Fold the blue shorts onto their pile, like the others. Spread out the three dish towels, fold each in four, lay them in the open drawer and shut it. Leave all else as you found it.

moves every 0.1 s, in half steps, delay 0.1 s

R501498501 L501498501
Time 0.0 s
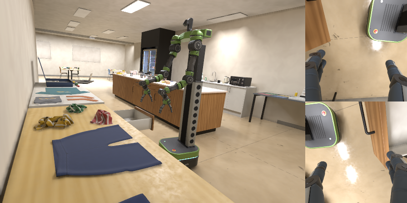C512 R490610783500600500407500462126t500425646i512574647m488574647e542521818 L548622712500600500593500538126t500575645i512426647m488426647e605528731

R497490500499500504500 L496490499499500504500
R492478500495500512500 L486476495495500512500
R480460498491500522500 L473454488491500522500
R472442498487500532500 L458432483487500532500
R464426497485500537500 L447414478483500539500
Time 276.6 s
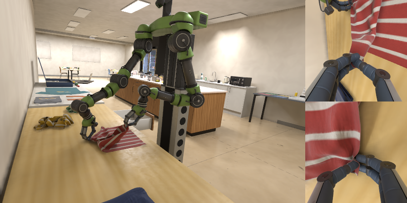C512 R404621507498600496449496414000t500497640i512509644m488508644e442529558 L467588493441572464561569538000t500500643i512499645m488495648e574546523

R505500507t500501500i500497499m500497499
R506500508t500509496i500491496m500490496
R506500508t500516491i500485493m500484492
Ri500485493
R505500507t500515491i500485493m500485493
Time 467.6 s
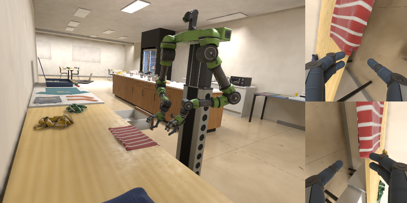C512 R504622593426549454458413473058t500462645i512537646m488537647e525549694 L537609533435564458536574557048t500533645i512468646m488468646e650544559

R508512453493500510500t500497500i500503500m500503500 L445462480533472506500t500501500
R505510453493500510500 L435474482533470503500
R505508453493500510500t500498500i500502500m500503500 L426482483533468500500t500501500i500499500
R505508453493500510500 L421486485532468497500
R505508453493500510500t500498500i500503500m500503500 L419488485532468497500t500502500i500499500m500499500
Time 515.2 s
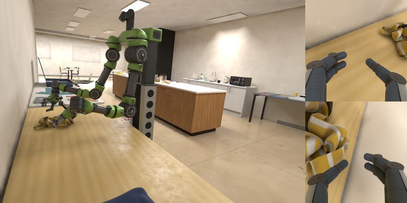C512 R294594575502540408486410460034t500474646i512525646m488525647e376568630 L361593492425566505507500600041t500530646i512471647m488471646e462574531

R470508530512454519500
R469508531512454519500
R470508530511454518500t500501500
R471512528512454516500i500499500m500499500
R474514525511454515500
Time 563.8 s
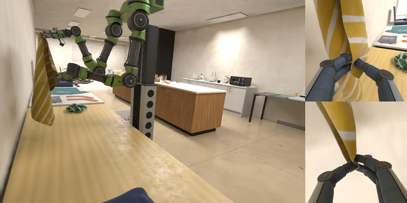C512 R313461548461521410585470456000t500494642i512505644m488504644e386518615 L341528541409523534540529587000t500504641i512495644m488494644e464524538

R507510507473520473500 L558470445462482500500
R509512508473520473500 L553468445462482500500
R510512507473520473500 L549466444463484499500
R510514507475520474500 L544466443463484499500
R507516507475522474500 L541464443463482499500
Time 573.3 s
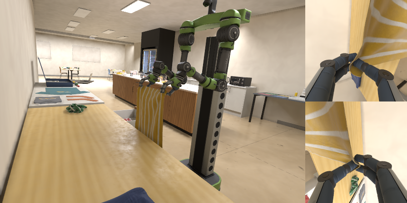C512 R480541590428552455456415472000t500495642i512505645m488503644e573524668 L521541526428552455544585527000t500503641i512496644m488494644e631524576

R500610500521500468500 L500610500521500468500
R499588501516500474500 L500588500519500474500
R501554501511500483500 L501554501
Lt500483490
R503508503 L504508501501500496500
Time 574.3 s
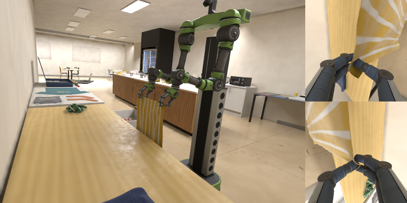C512 R480562590440571462440429462000t500495642i512505645m488503644e566523662 L521562526440571462560571537000t500503641i512495644m488494644e622523573

hold
R501496499 L500498503
hold
hold
L500500500
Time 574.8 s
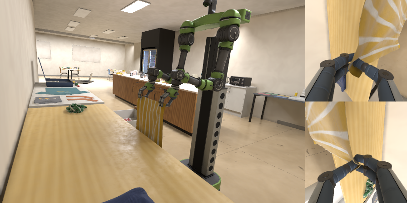C512 R480561590440571462440429462000t500495642i512505645m488503644e566523662 L521562526440571462560571537000t500503641i512495644m488494644e622523573

hold
hold
hold
hold
R501502501 L501500501
R501512501e499512499 L501510501e499512499
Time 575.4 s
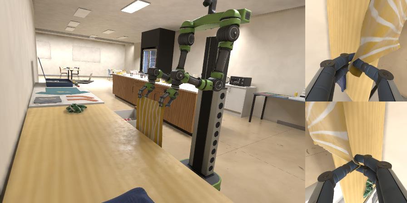C512 R480561590440571462440429462000t500495642i512505645m488503644e566523662 L520562526440571462560571537000t500503641i512495644m488494644e622523573

R501526501e499526499 L501524501e499526499
R501540501e499542499 L501540501e499542499
R501554501e500552500 L501554501e500552500
R501564501e500556500 L501564501e500556500
R501564501e500558500 L501564501e500558500
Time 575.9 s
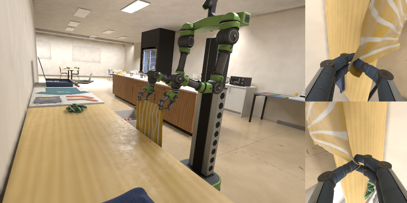C512 R480568590440571462440429462000t500495642i512505645m488503644e566528662 L520568526440571462560571537000t500503641i512495644m488494644e622528573

R503564503e500558500 L503564503e500558500
R503560503e500558500 L504560501e500558500
R501558501e500558500 L504558501e500558500
R501554501e499558499 L503554500e499558499
R501556501e499558499 L501556501e499558499
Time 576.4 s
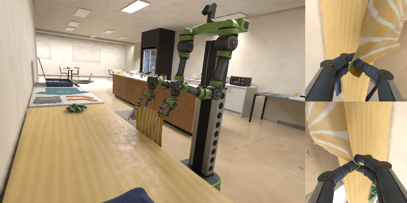C512 R480582590440571462440429462000t500495642i512505645m488503644e566542662 L521582526440571462560571537000t500503641i512495644m488494644e622542573

R501556501e499558499 L501556501e499558499
R501554501e499558499 L501556501e499558499
R501554501e499558499 L501554501e499558499
R501554501e499558499 L501554501e499558499
R501556501e499558499 L501556501e499558499
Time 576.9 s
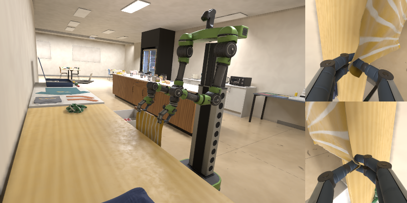C512 R480592590440571462440429462000t500495642i512505645m488503644e566551662 L521592526440571462560571537000t500503641i512495644m488494644e622551573

R501554501e499558499 L501554501e499558499
R503544500e497558497 L501544501e496558499
R503528500e497542497 L501528501e496542499
hold
hold
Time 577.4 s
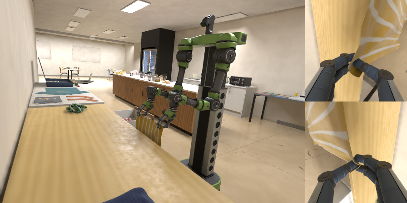C512 R480601590440571462440429462000t500495642i512505645m488503644e566562662 L521601526440571462560571537000t500503641i512495644m488494644e622562573

hold
hold
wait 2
B502500500
B508500500
B517500500
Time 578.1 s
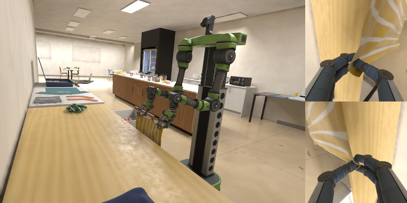C512 R479601590440571462440429462000t500495642i512505645m488503644e565563661 L520601525440571462560571537000t500503641i512495644m488494644e621563572

B527500501
R494504497 B535500501
B543500501
B549501500
B554501501
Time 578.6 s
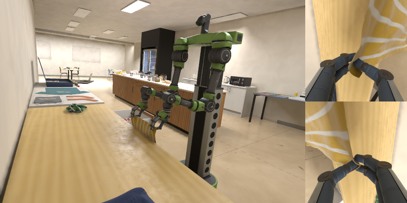C512 R463601579440571462440429462000t500495642i512505645m488503644e549563651 L504601515440571462560571538000t500503641i512495644m488494644e605563562

B557500501
B560500501
B561500501
B561501501
B558500501
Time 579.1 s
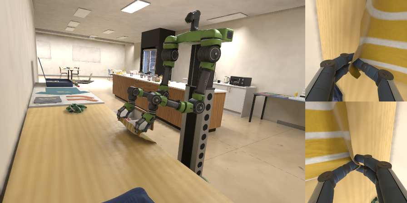C512 R437602562441571462440429462000t500495642i512505645m488503644e523563634 L478602498441571462560571538000t500503641i512495644m488494644e580563546

B555500501
L504498501 B549500501
B543501500
B536501500
B529500500
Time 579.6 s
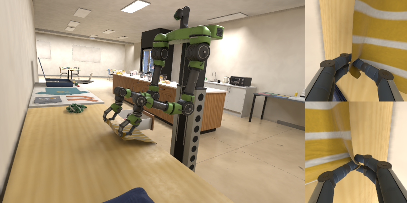C512 R418602550441571462440430462000t500495642i512505645m488503644e505563623 L459602485441571462560571538000t500503641i512495644m488494644e563563534

B520500501
B510500500
hold
hold
hold
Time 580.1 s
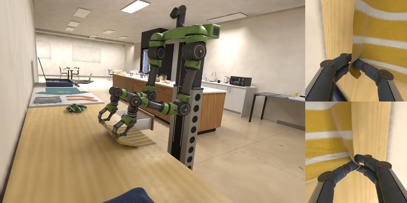C512 R412602546441571462440429462000t500495642i512505645m488503644e498563618 L453602481441571462560571538000t500503641i512495644m488494644e555563529

hold
hold
hold
hold
hold
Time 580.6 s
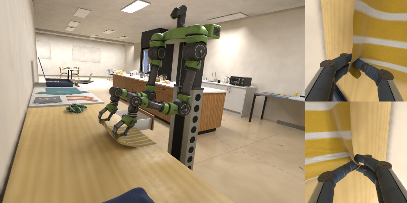C512 R412602545441571462440429462000t500495642i512505645m488503644e498563618 L453602481441571462560571538000t500503641i512495644m488494644e555563529

hold
hold
hold
hold
hold
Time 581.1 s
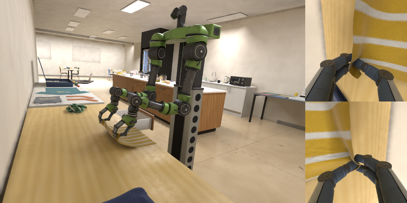C512 R412602546441571462440429462000t500495642i512505645m488503644e498563618 L454602482441571462560571538000t500503641i512495644m488494644e555563529

hold
R493502496 L493502496
R481506491 L480506490
R464514480499500501500 L462514479499500501500
R451520474 L449518472
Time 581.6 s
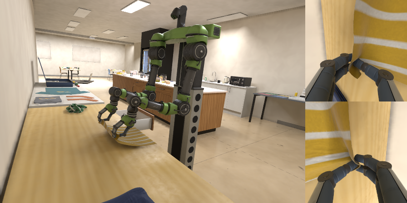C512 R411602545440571462440429462000t500495642i512505645m488503644e497563617 L452602481440571462560571538000t500503641i512495644m488494644e554563529

R442522469497502503500 L442522469497500503500
R439522469 L438522464
R439522469499502504500 L438524464499502504500
R439522469497500506500 L438522464499502504500
R439520466497500506500 L438520464497502506500
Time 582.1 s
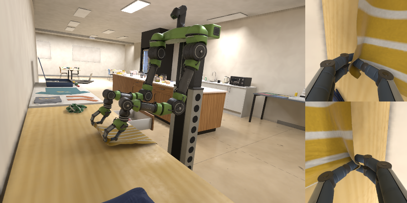C512 R399607539439569462441428463000t500495642i512505645m488503644e489561611 L440607474439569461559572537000t500503641i512495644m488494644e544561524

R439518463495500506500 L436516463497500506500
R437512462495500506500 L436512460496500507500
R436510460495500509500 L436510460495500509500
R436508460495500509500 L437508459495500509500
R437508462495500509500 L439508460495500509500
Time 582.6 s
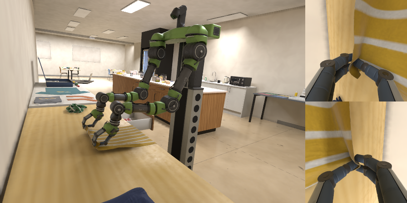C512 R386610531436565460445424465000t500495642i512505645m488503644e480557604 L427610467436566460555575535000t500503641i512495644m488494644e533556519

R448506465 L448506465495500506500
R459504473496500504500 L459504473496500504500
R475502483 L475502483497500503500
hold
hold
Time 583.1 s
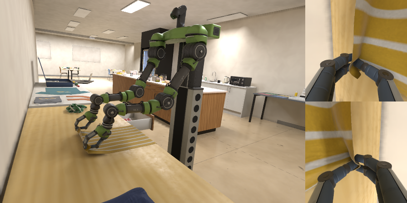C512 R377612525434562458447422467000t500495642i512505645m488503644e471551598 L417612461434562458553578533000t500503641i512495644m488494644e524551514

L501498501
hold
R501498501
hold
hold
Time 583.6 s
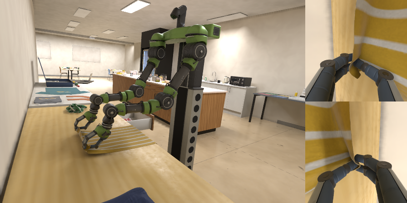C512 R376612525434562458448421467000t500495642i512505645m488503644e471551597 L417612460434562458552579533000t500503641i512495644m488494644e523551514

hold
hold
hold
hold
hold
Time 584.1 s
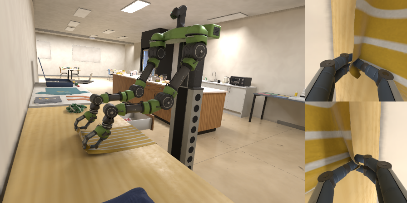C512 R376612525434562458448421467000t500495642i512505645m488503644e471551597 L417612460434562458552579533000t500503641i512495644m488494644e523551514

hold
hold
R507484504500500503500 L507484504499500501500
R514468508499500504500 L514468508497500503500
R523444513497500506500 L523444513497500506500
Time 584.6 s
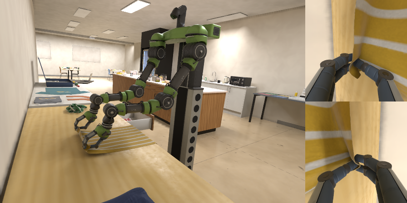C512 R377611525433562458448421467000t500495642i512505645m488503644e471551597 L417611461433562458552579533000t500503641i512495644m488494644e523551514

R529424519495500509500 L529424519496500507500
R535412521495500509500 L533412520495500509500
R536408522495500509500 L536408522493500510500
R544412526495500509500 L545412528493500510500
R551420533493500510500 L552420535493500510500
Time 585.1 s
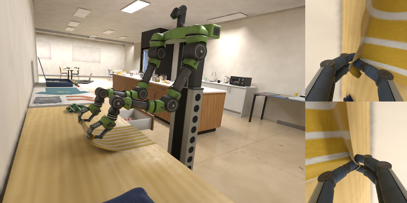C512 R383596529430557456452418469000t500495642i512505645m488503644e478556603 L423596464430557456548582531000t500503641i512495644m488494644e531555518

R560428538493500510500 L560426538493500510500
R564430543492500512500 L564430543493500510500
R567430542492500512500 L565430541492500512500
R567432542492500512500 L567432542492500512500
R570440545 L570440545
